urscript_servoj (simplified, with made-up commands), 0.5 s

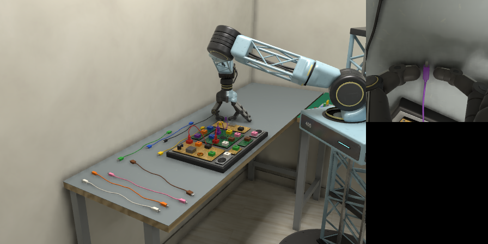R joints 35 70 -62 96 71 61 80, 252 -678 3, 0 0 -100, -93 36 0, 21, tips 0 -23 158, 30 125 157, 0 21 160, -30 124 157. Torso joints 498. Base. Camera 1036 1105 739, -27 -89 -36, -95 30 -3
servoj([0.6096, 1.2202, -1.0752, 1.6817, 1.2367, 1.0662, 1.3937])
rq_move(220)
set_thumb([0.000, -0.023, 0.158])
set_index([0.030, 0.125, 0.157])
set_middle([0.000, 0.021, 0.160])
set_ring([-0.030, 0.124, 0.157])
set_torso([0.498])
set_base([0.000, 0.000, 0.0000])

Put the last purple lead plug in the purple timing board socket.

servoj([0.6104, 1.2217, -1.0740, 1.6803, 1.2369, 1.0654, 1.3944])
rq_move(241)
set_thumb([0.000, -0.018, 0.158])
set_middle([0.000, 0.013, 0.160])
set_ring([-0.030, 0.125, 0.157])
